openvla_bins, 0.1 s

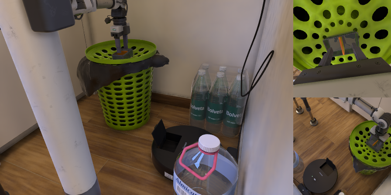R -125 -253 1101, 4 87 49, 41 -47 78, 60. Camera 745, -4 -87 -49

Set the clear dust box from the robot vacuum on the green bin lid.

128 117 121 128 128 128 139
